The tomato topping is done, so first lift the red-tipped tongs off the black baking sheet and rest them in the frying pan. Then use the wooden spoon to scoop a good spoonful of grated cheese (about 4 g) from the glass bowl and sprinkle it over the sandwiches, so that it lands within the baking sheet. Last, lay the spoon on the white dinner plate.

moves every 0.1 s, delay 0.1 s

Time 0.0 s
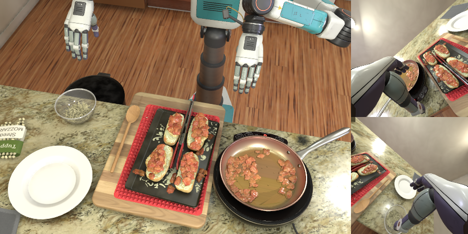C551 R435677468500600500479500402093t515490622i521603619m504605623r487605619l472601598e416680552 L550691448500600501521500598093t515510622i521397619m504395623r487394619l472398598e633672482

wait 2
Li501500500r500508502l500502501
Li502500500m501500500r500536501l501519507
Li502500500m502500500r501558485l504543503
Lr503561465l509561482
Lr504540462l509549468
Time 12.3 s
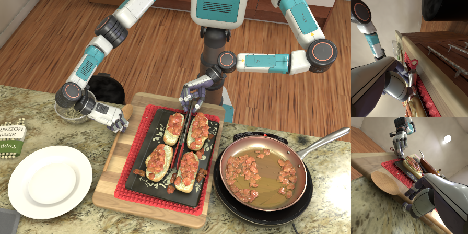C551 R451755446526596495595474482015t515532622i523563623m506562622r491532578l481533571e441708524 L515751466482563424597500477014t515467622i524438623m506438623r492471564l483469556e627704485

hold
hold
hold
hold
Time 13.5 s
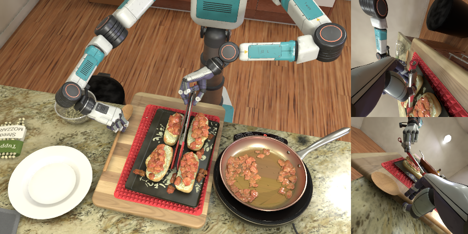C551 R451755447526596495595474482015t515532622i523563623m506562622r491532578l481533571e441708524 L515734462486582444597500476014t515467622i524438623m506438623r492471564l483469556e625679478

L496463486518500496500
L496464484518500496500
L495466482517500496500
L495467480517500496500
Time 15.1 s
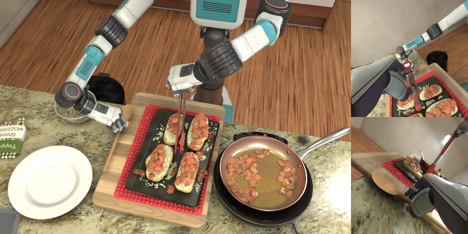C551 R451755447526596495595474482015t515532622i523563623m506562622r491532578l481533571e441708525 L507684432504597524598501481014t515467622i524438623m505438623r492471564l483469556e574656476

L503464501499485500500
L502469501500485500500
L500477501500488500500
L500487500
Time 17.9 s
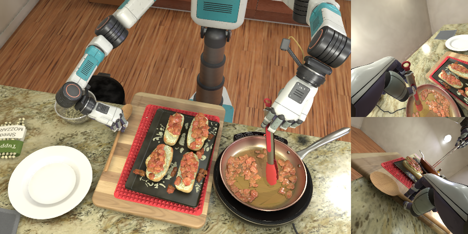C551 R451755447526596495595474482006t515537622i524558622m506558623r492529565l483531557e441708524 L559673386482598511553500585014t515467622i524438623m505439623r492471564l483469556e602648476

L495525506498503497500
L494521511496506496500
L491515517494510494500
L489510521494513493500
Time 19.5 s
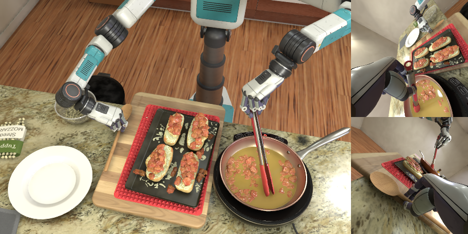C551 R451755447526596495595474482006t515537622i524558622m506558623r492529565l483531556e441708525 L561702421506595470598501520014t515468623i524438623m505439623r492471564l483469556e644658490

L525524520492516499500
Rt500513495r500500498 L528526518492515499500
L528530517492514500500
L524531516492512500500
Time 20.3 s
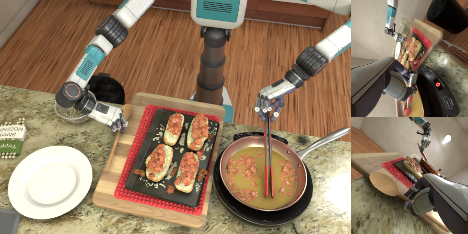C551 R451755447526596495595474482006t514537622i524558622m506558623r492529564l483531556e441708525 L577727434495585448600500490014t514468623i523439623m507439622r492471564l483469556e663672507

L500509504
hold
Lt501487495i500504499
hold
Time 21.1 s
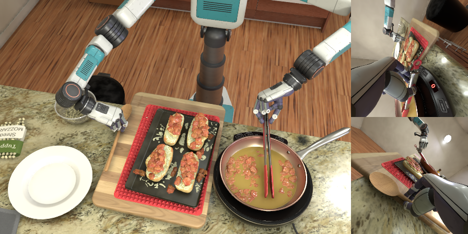C551 R451755447526596495595474482005t514537622i524557622m506557623r492529564l483531557e441708524 L576729435494585447600500490016t514469623i524438623m507438623r492471565l483469556e663673508

Rt504526487 L500499500499500500500m500499500r500500499
Lt500501500i500499500r500500499
Lt500502500i500497500m500498500
R500499501 Lt500506500i500494500m500494500r500500503l500500502
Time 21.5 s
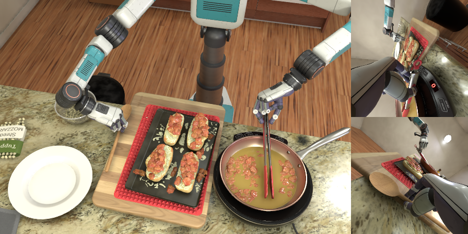C551 R451755447526596495595474482005t514537622i523557622m506557623r492529564l483531556e442708524 L577729435494584446600500490019t514471623i523437623m507437623r492471565l483469556e664673508

L501500501t500508499i501490500m500491500l500501506
L500500500t501509499i501490500m500489500r499498509l499500506
Lt501506499m499493500l499499507
Li500497500r499499506l500499505
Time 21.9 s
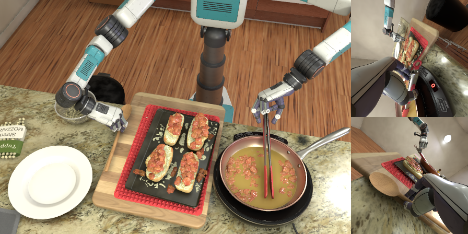C551 R451755447526596495595474482005t514537622i523557622m506557623r492529564l483531556e441708524 L577729435494584446599500490039t515480622i524426623m507426623r491470573l482469562e664673508

Lt500501500r500499505l500499507
hold
Ll500499502
Lt500499500l500499502
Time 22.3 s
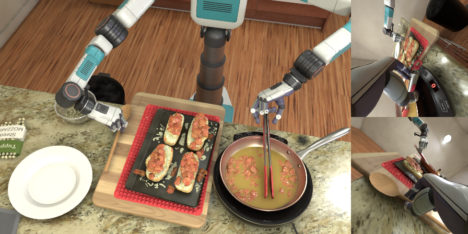C551 R451755447526596495595474482005t514537622i523557622m506557623r492529564l483531556e441708524 L576729435494584446599500490041t515481622i524425623m506425623r491469578l482468569e663673508

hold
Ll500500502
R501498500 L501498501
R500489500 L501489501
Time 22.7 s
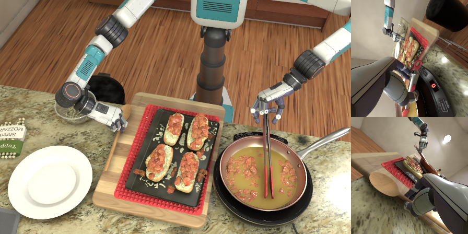C551 R451755447526596495595474482005t514537622i523557622m506557623r492529564l483531556e441708524 L576729435494584446599500490040t515480622i524425623m506425623r491469578l482468570e664673508

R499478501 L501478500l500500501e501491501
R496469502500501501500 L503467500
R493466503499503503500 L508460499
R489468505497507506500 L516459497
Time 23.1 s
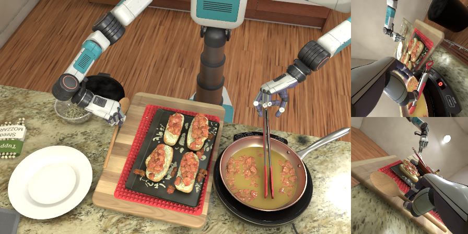C551 R449743447523597494595476480005t514537622i522557622m506557623r492529564l483531556e437705527 L578716435494584446599500490040t515480622i524425623m506425623r492469578l482468570e665669510

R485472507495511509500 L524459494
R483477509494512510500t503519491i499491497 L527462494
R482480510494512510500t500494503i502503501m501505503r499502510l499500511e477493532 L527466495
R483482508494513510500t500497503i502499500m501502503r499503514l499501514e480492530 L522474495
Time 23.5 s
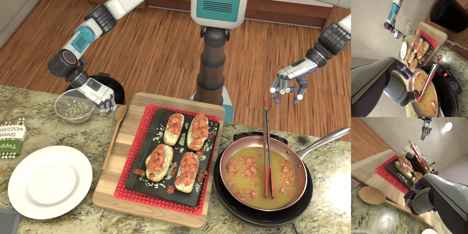C551 R441732451506598483593488465000t515545619i523553621m506552620r492529566l483531558e427703541 L589699432494584446599501490040t515480622i524425623m506425623r492469578l482468570e667667514

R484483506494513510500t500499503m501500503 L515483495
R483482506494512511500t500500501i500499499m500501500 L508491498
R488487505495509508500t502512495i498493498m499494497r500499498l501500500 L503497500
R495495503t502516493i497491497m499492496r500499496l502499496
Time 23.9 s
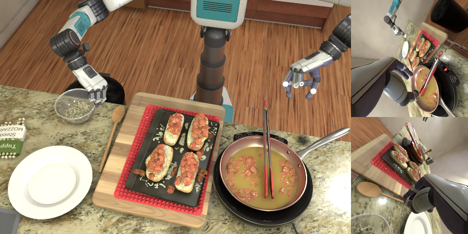C551 R434725453488596475586498449000t515544622i524553621m506553622r491532578l482532570e421700551 L594694431494584446599501490040t515480622i524425623m506425623r492469578l482468570e668667515

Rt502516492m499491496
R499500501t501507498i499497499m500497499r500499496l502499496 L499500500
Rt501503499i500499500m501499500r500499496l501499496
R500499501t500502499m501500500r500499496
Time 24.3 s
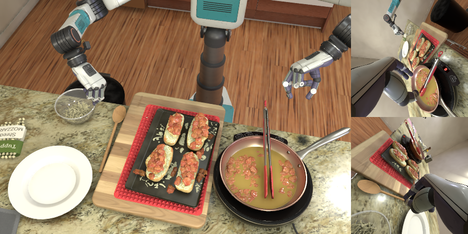C551 R433725453488596474586498449000t515544622i524552620m506552622r492530573l484530564e421700552 L594694431494584446599500490040t515480622i524425623m506425623r492469578l482468570e668667515

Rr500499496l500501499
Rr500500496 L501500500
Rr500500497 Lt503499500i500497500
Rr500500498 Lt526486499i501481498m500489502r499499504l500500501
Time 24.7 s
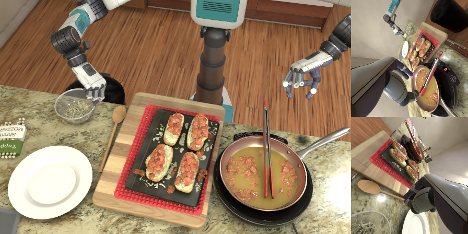C551 R433725453488596475586498449000t515544622i524552620m506552623r492530570l483531562e421700552 L594694431494584446599500490040t515480622i524425623m506425623r492469578l482468570e668667515

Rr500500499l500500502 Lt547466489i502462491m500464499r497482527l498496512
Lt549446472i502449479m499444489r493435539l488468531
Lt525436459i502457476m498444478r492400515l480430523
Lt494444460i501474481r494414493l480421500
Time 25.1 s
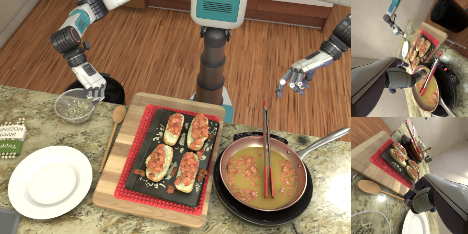C551 R433725453488596475586498449000t515544622i524552620m506552623r492530570l483531563e421700552 L594694431494584446599500490042t572430598i526374606m505372615r485412619l472439601e668667515

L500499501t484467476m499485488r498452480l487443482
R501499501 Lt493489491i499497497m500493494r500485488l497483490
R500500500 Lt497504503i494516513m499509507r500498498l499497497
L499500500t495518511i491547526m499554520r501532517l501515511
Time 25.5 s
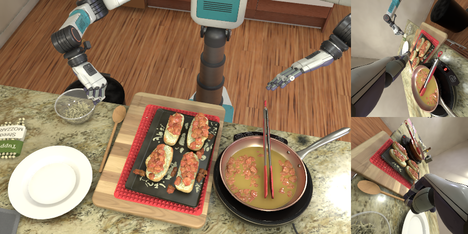C551 R434725453488596475586498449000t515544622i524552620m506552623r492530570l483531563e421700552 L594694431494584446599500490023t560399576i525366600m504357604r483364599l460387588e668667515

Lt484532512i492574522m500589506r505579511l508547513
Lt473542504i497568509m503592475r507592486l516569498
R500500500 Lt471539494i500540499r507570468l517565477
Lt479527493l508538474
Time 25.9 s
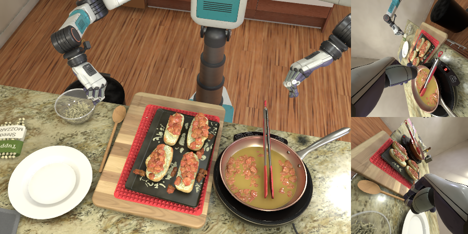C551 R433725453488596475586498449000t515544622i524552620m506552623r492530570l483531563e421700552 L594694431494584446599500490000t534440585i517443621m506458597r489457597l473452592e668667515

Li500504499m501505490r502509486l506515482
Li500503499m500502496r501504492l504503493
R503503499500498500500t500502499i500499500m499500500r499500500 L496501502t498502499i500504499r500502493l502502494
R508511498500493500500t500496500i501505501m500505500r500500503l500501502 L485504505501498501500t498502499i500504499r500502495
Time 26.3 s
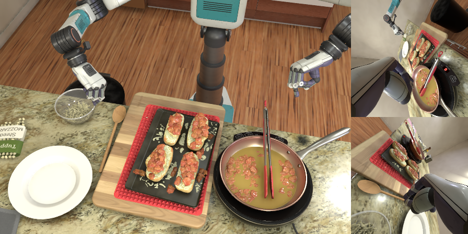C551 R434726453488596474587498450000t515544622i524552620m506552623r492530571l483531563e421700551 L593694431494584446599500490000t523454580i517448620m506463588r491468581l480467574e668667515

R512518497501488501500t500488500i500511502m500511500r500501503l500501506 L473508509501497502500i501504499
R513521497501487501500t500486500i500512502m500513500r500501503l500501505 L462511512502496503500t499501500i500501500
R513521497501487500500i499510501m500509500r500501503l499501504 L455513514502496504500
R514521497501486500500r499501503l500501502 L453513516502496504500
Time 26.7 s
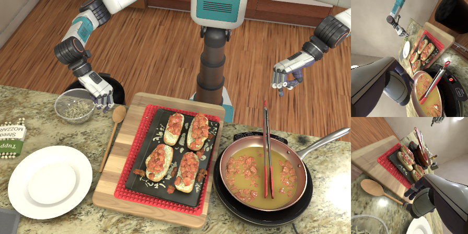C551 R440735451492596474595499467018t515531621i524564623m506565623r492531575l482532567e425704546 L577699436494585448600505496000t522455580i518450619m506463587r491469578l480468571e665667510

R513519497501487501500l500501502 L453513517502496504500e485494481
R511517497501489501500i500501500r500500502l500501502 L453513516502495504500
R509512497501492500500r500500501 L453513515502495504500
R505505498500496500500 L453514515502495504500
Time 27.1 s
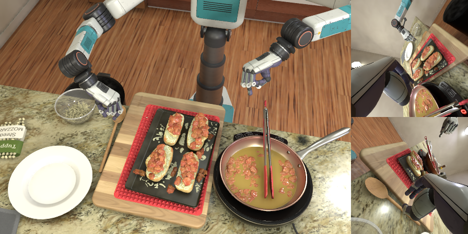C551 R445742450496597474599500484022t515529621i524566623m506566623r491531578l481533570e428707541 L556705443493587450599510503000t522455580i518450619m506463587r491469578l480468571e657665500

L454513516502495504500
L453513516502496504500
Rl501500501 L453513515502496504500
L453513515502495504500
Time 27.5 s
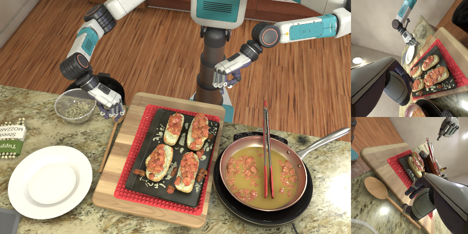C551 R445743450496596474599500485022t515529621i524566623m506566623r491531578l482533570e429707541 L534712450491588453598515510000t522455580i518450619m506463587r491469578l480468571e643668488

L453513516502495504500e458512475
L453513516502496504500e458513478
L453513515502496504500e455518481
R500500500 L453514515502495504500e453518483
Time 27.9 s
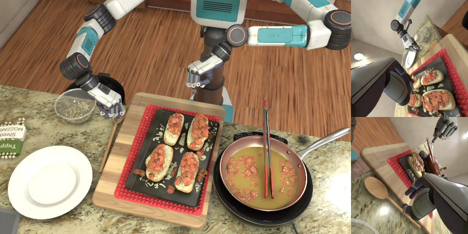C551 R445742450496596474599500485022t515529621i524566623m506566623r491532579l482533570e429706541 L513718457490589455596520518000t522455580i518450619m506463587r491469578l480468571e624674478

L453514516502495504500
L453513516501496504500
L454513516501496504500
L454514516502495503500
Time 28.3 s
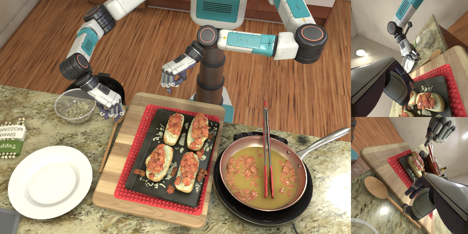C551 R445742450496596474599500485022t515529621i524566623m506566623r491532579l482533570e428707541 L492724464488589457594525525000t522455580i518450619m506463587r491469578l480468571e602684473

L453514515502495503500e450517502
L453513515502496504500e453515505
L456515515501496504500e454518509
L459518515501496503500e457520512
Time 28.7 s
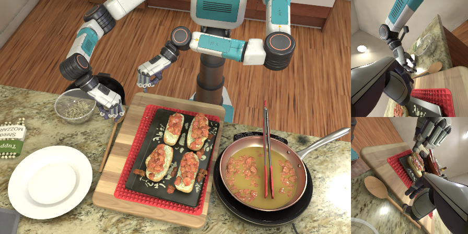C551 R445743450496597474599500485022t515529621i524566623m506566623r491532579l482533570e429707541 L471731470487590459590528533000t522455580i518450619m506463587r491469578l480468571e580691476

L463522512501497503500e463518513
R499500500 L468526509e471520514
L474528507500499502500e477531518
L480530506e483531518
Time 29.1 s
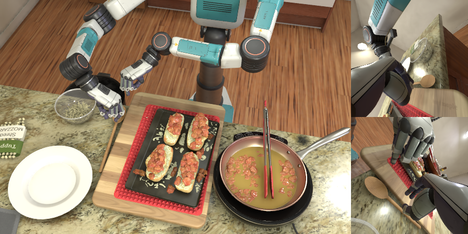C551 R445743450496596474599500485022t515529621i524566623m506566623r491532579l482533570e429707541 L456742475485590460588530537000t522455580i518450619m506463587r491469578l480468571e565702482

L486528505e488522514
L490522503500500500500e492516511
L494515502e495514509
Le499508505
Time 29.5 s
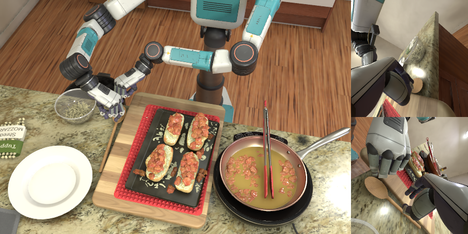C551 R445743450496597474599500485022t515529621i524566623m506566623r491532579l482533570e428707541 L451752476485590460588531537000t522455580i518450619m506463587r491469578l480468571e561710488

L500501500
hold
L501500500
hold
hold
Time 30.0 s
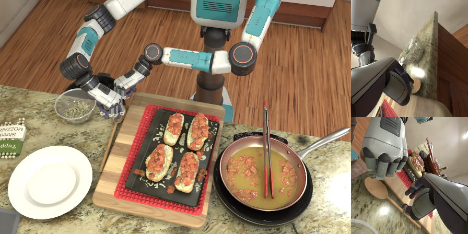C551 R445743450496596474599500485022t515529621i524566623m506566623r491532579l482533570e429707541 L451753476485590460588531537000t522455580i518450619m506463587r491469578l480468571e561710488

L499504500
L498510499
L498512500
L499510500
